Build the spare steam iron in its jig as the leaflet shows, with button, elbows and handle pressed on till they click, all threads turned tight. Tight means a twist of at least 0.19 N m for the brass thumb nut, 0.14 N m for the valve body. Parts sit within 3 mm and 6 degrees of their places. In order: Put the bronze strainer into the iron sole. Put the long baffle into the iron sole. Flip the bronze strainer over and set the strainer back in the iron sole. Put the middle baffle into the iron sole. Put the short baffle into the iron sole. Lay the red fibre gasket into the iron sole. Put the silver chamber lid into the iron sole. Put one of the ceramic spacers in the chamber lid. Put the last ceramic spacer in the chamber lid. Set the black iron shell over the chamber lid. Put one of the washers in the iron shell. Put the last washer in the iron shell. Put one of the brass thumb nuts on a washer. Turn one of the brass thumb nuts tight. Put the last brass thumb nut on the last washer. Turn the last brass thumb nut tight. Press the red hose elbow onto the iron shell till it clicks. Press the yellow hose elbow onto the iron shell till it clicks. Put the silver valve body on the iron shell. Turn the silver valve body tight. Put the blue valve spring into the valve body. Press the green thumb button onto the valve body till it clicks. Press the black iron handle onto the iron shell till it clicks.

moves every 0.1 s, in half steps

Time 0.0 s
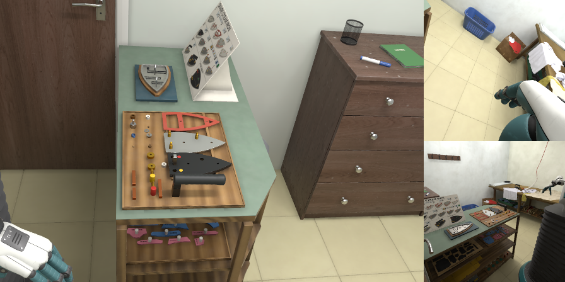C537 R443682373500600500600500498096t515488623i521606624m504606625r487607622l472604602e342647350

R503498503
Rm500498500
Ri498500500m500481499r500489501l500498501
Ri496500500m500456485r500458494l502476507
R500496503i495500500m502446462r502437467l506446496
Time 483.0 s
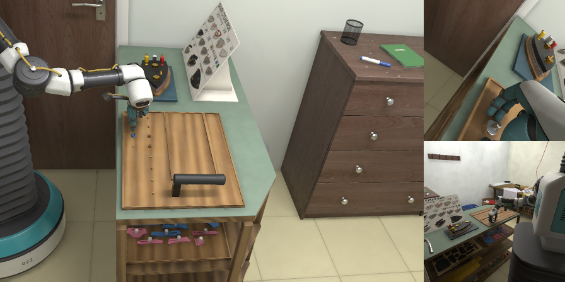C537 R461738572499600500485500599032t515524624i524570626m506570625r490540566l479539560e394671527

hold
hold
hold
Rt500506500i500494500m500495500
hold
Rt500505500i500494500m500495500
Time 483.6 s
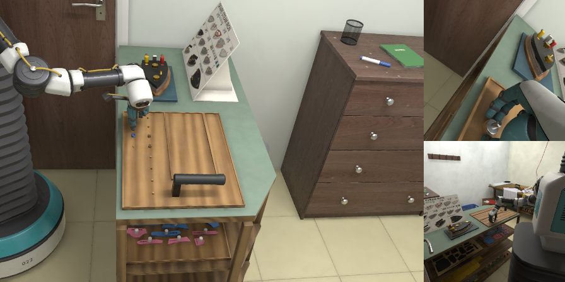C537 R461738572499600500486500599022t515528625i524565626m506566625r490540566l479539560e394671527

Rt500505500i500494500m500495500
Rt500499500i500494500m500495500
Rt500499500i500498500m500495500
Rt501506499i500497499m500499500
Rt501514497i499496499m500499499r500500498l500500498
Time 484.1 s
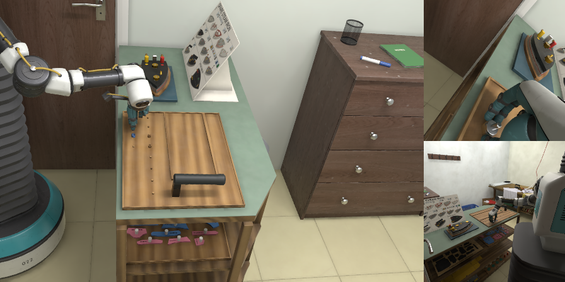C537 R461738572499600500486500599018t515528625i524560626m506562626r490540566l479539560e394671527

Rt502518495i499494498m500496498r500500497l500500497
Ri499493497m500494497r500500497
Rt502516495i498491497m499492497r500500497l501500497
Ri498491497r500500497
Rr500500497l501501498
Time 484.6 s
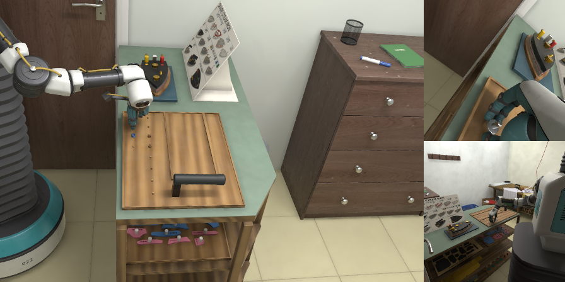C537 R461738572499600500486500599016t515531624i524560626m506562625r490540561l479539555e394671527

Rt501511497i499493498m500494498r500500497l500500498
Rl500500498
Rr500501497l500500498
Ri499494498l500501498
R498492501
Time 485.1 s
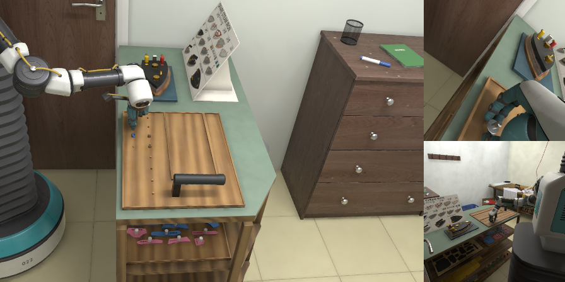C537 R461738572499600500486500599016t515530625i524560626m506562626r491541557l479540552e394671527

R498486501
R498474501r499501499l500501499
R497460503
R497438500
R497410500r500502499
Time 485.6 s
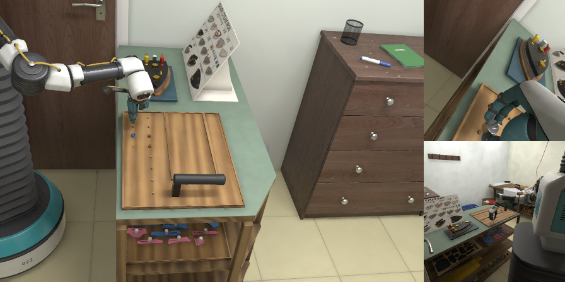C537 R461729572499600500486500599016t515530624i524560626m506562626r490542556l478541551e395666523

R499398508
R499408527500504500500t501513496i499493498m500494497
R501436554498510501500t501515496m500493497
R506464584500516500500t502516495i498492497m500492496
R508486611500520500500
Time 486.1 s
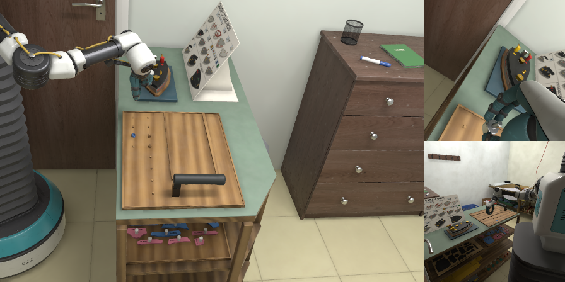C537 R462713584499600500493500600016t515530624i524560625m507562625r490543556l478541551e397659521

R509496618500522500500i498492498
R509498618500522500500
R509496618500522497500
R508496620500522497500
R509496618499522498500
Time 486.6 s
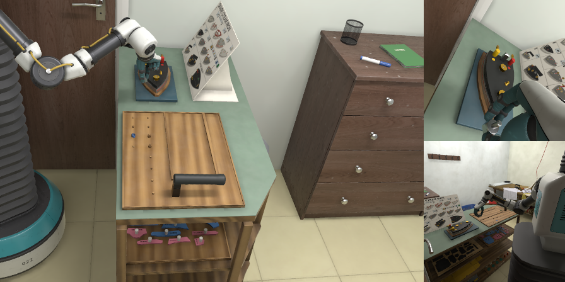C537 R465713611499600500511500599016t515531624i524560626m507562625r490543556l478541551e398681549

R509498616500522500500
R509498616499522498500
R508498617500522497500
R507496613500522497500
R505496598500520497500
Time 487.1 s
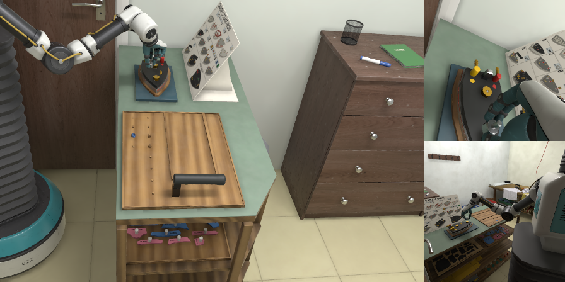C537 R468713640499600500529500596016t515531624i524560626m507562625r490543556l478541551e395685582

R506496574499514498500
R502496543499508498500
hold
hold
hold
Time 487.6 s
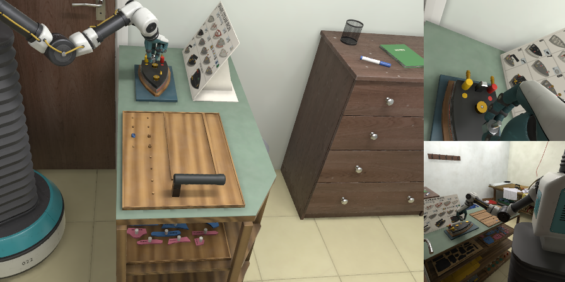C537 R469713651500600499536501593016t515531624i524560626m507562625r490543556l478541551e394683593

R497496500
B501500500
B506497500
B515492500
B522488500
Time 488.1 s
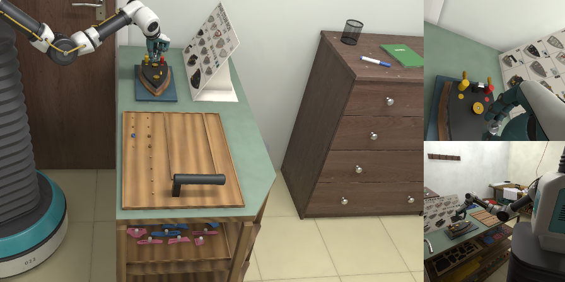C537 R472712651500600500536500593016t515531624i524560626m507562625r490543556l478541551e397683593

B521489500
B512494500
hold
hold
hold
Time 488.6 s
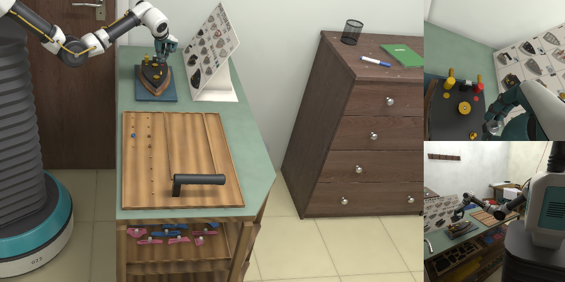C537 R477712653500600500536500593016t515531624i524560626m507562625r490543556l478541551e403684595

R497498500
hold
hold
hold
hold
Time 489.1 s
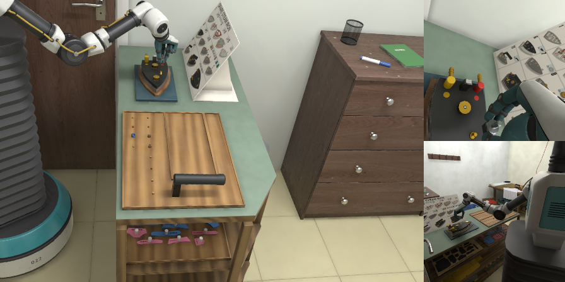C537 R479713653500600500536501593016t515531624i524560626m507562625r490543556l478541551e403683595

hold
hold
R496514498
R499532498
R497542497t503516496i499492497
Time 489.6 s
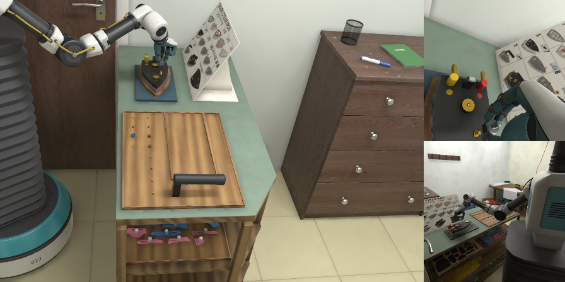C537 R478717653500600499536501593016t515531624i524560626m507562625r490543556l478541551e403684594

R497538497502500499500
R496526498
R497512500
hold
hold
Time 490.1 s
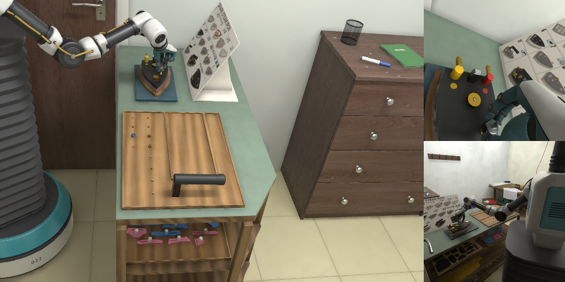C537 R478722652500600500536500593016t515530625i524560626m507562625r490543556l478541551e401685594

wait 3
R497498500
R498500501
R498504501500500503500
R498504501
R497504500500500500500
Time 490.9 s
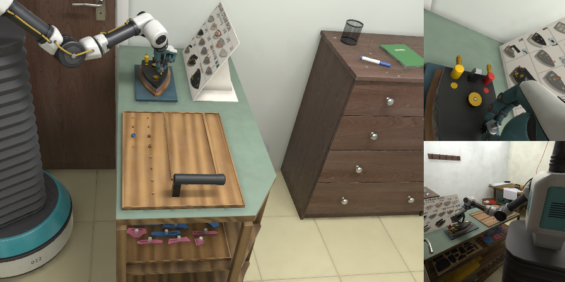C537 R478724653499600500536500593016t515530625i524560626m507562625r490543556l478541551e402685594

R497504500
R497506500
R497506500
hold
hold
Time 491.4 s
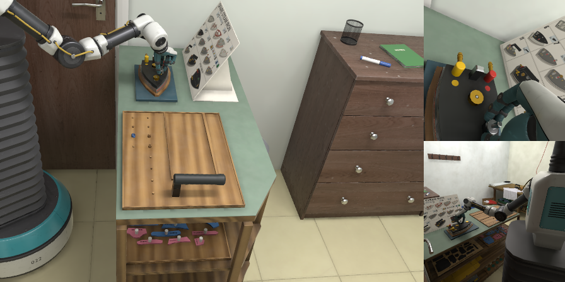C537 R478725652499600500536500593016t515530625i524560626m507561625r490543556l478541551e401685594

R496500501500540500500
R497500503500580500500
R496500501500604500500
R498500501500606500500
R498500501499608498500
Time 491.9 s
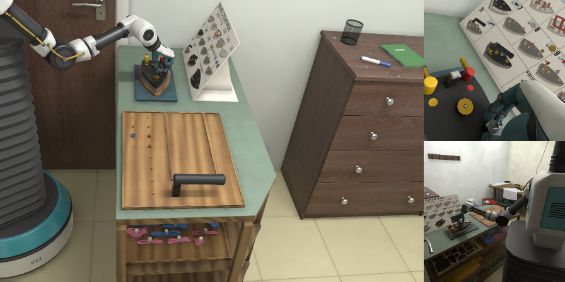C537 R478726653499600501582501557015t515530625i524559625m507562625r490543556l478541551e391691599

R498498501499602498500
R498498501499566498500
R497498500499528498500
R497498500
hold
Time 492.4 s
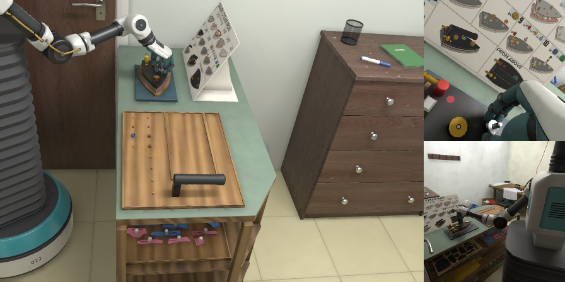C537 R479726653500600500599500512015t514530625i524559625m507562625r490543556l478541551e387689607

hold
Rt502508498i499497499m499496499
Rt499500500i500499500m500499500
Rt500498500i500502500m500502500
Rt500496500i500504500m501504500
hold
Ri500504500m500502500
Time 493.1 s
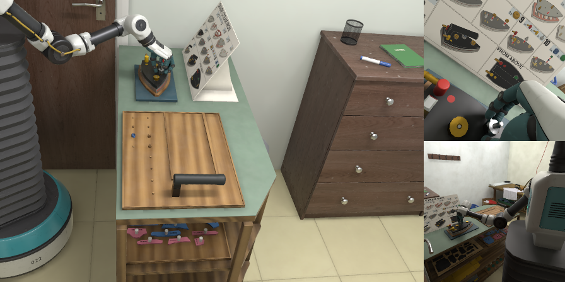C537 R478726653500600500599500512024t514526625i524563625m507566625r490543556l478541551e387689607

Rt501500500m499500500r500499502l501498503
Rt501501500r500498506l500498505
Rt501502500r500498504l500499504
Rr500497504l500500502
Rr500499505l501500502
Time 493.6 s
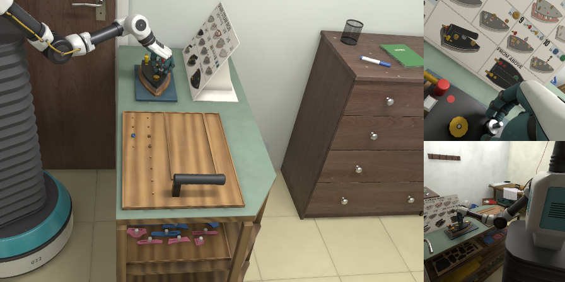C537 R478726653500600500599500512023t515528625i524565625m506566625r490540562l478540556e387689607

hold
Rr500501503l500500502
R497496503l500500502
R495494512r500500501
R493492522500502500500
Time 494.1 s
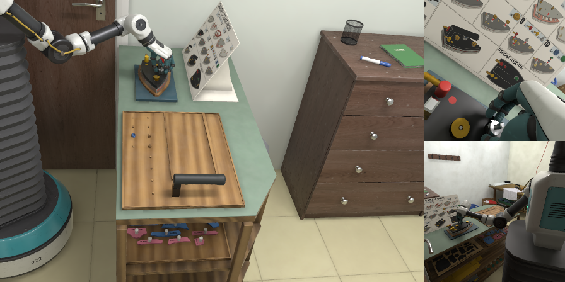C537 R478726654500600500599500512023t515528625i524565625m506566625r490540566l479539559e387689607

R486494520l500500501
R479496510
R482498489
R490496467
R497498450m500495499
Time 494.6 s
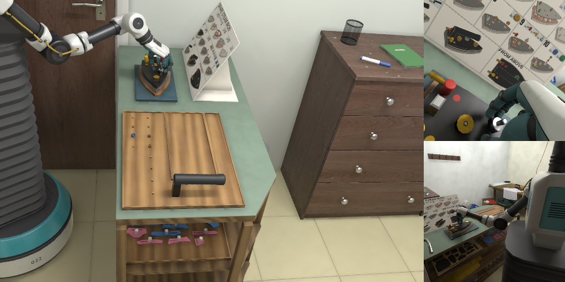C537 R476725653500600501599500511027t515528625i525566626m507572627r490540566l478539559e385690608

R501500449m499491498
R518500466i498496499m500491497
R529498491i497492498m500497499
R525496520i498493498m500501500
R510496539i500499500m500502501
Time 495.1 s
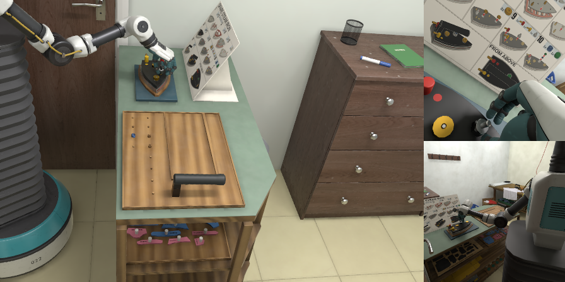C537 R481725650500600500599500511022t514527625i523564625m506564625r490540566l478539559e389690604

R498498549
R492496549t503503499
R475494532t506506499i500501500m500501500
R464494504t505507498
R469498476t501502500
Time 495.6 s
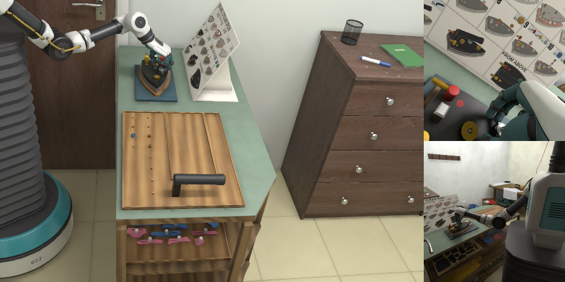C537 R476725657500600500599500511023t516529624i523565625m507568626r490540566l478539559e387688610

R485496460t499500500
R496498449m499496499
R502500451t499499500m499492498
R518500466m499492497
R530500492i499492499m500498499
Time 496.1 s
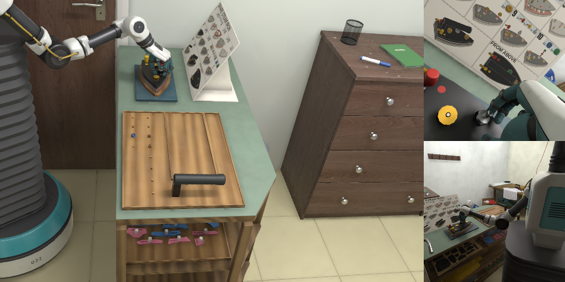C537 R478726647500600500599500511022t515528624i524567625m506564624r490540566l478539559e386692603

R525496520m500501500
R510496539i500499500m500502501
R498496549
R490496550t504502500i500501500
R476494534t508506500
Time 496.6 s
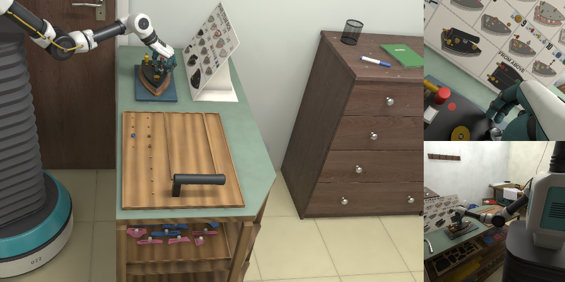C537 R480726657500600500599500511026t513524625i524565625m506566625r490540566l478539559e389687609

R464496504t507508499
R469498476t501502500
R483498459t499500500
R496498449m500496499
R502500451m500492498
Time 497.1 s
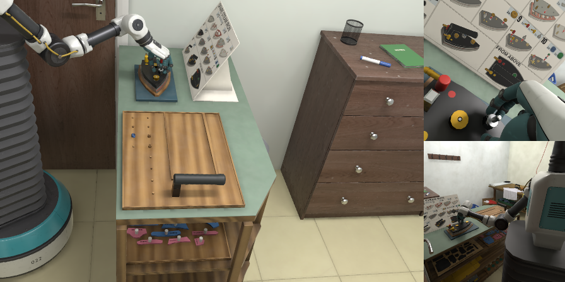C537 R476725651500600501599500512027t516529624i525572626m506568626r490540566l478539559e385691606

R517500467m500492498
R530498492i498492499m500498500
R527496522i499495499m500501500
R511496541i500499500
R496498548i500501500
